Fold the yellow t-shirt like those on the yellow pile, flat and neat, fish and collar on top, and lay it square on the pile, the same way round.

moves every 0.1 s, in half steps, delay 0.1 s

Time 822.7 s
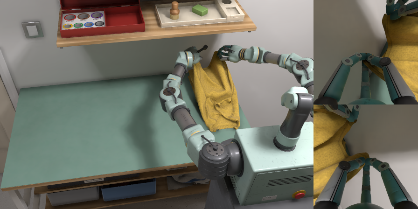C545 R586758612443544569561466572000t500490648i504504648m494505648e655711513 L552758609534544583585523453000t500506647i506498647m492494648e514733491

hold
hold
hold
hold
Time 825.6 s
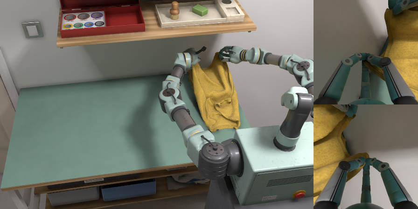C545 R589761612443545569559465572000t500490648i504504648m494505648e657713513 L549761609534545583585524453000t500506647i506498647m492494648e514734491

R506518497500498498500 L497520492
R501520496 L501518494498502500500
R495520495 L507520495
R486520492498500500500 L518518497498502500500
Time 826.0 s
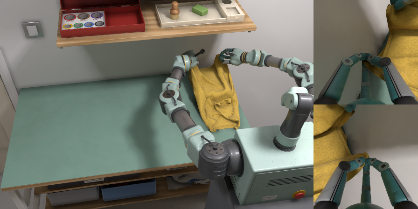C545 R590765613443545568558464573000t500490648i504504648m494505648e657717513 L548765609534545583585523453000t500506647i506498647m492494648e514736491

R480518489498498500500 L526520495498502500500
R474518490498498500500 L528518497498502498500
R474520490498498500500 L526518497
R478520492 L524518496
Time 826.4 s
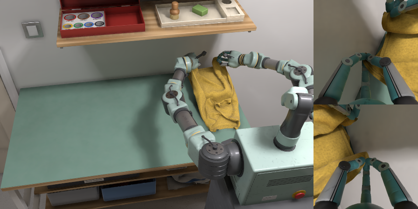C545 R587769612442546567558465574000t500490648i504504648m494505648e655721513 L552769610535547581584523451000t500506647i506498647m492494648e518738492

R480520491 L520520496
R486522490500500502500 L517520495500500498500
R486520490 L517522495
R488520492 L513520494499500496500
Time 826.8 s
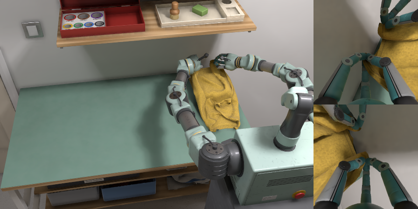C545 R583773612441546566557466574000t500490648i504504648m494505648e651725513 L555773610536547581584522450000t500506647i506498647m492494648e522740493

R488518492498498502500 L513518494
R490516492 L511516494
R495514493 L509514492500500498500
R495512493 L507512493500500498500
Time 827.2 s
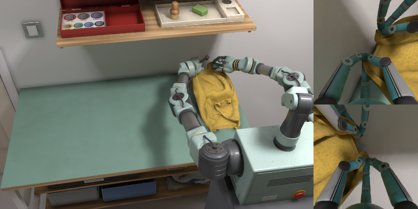C545 R581777612440546566557467575000t500490648i504504648m494505648e649730513 L557777611537546581584520450000t500506647i506498647m492494648e525742493

R497510492 L506508491
L504504491500498498500
hold
L501496492
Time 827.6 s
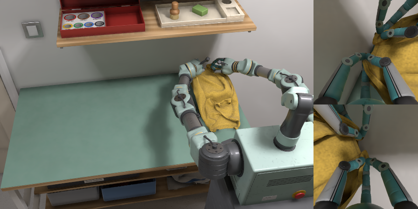C545 R580780612440546565557468575000t500490648i504504648m494505648e648732512 L558780611537546580585519450000t500506647i506498647m492494648e527743493

hold
hold
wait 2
L500494490
R500494490 L500492488
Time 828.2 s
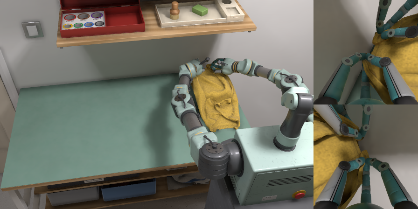C545 R580780612440546565557468575000t500490648i504504648m494505648e648732512 L558780611537546581585518451000t500506647i506498647m492494648e528743493

hold
hold
hold
L503496491
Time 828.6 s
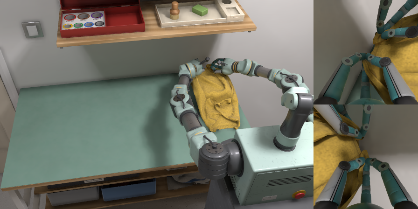C545 R580780611440546565557468575000t500490648i504504648m494505648e648732513 L558780611537546581585518451000t500506647i506498647m492494648e526743493

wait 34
Rt500529481i469481471m533479470 L503494491i469517472m533521471
R501492494t500520487i478486480m524484479 L503492491t500482488i477512481m525516480
R501490494t500503495i497497493m505495493 L503490491t500500496i496501494m506505493
R501488492t500491498i511505498m490504498 L501488492t500513500i510493499m493497498
R501486492t500490499i514506500m488505499 L501486492t500515500i512492500m490496499
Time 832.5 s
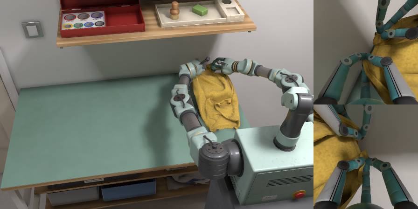C545 R580779611440546565557468575000t500490647i505504647m494505647e648732513 L558779611537546581585518451000t500507646i506498646m492494648e527743493

R501484492t500490501i514507502m486506501 L500484490t500514501i513491502m489495500
R503480493498502502500t500496501i506503502m493503501 L500478490500500498500t500505500i506496501m494497501
R505476493496502503500i501501500m498501500 L498474488497500496500t500500501i501499500m499499500
R506468491494504503500t500501500m501500500 L496466489497498494500t500498500
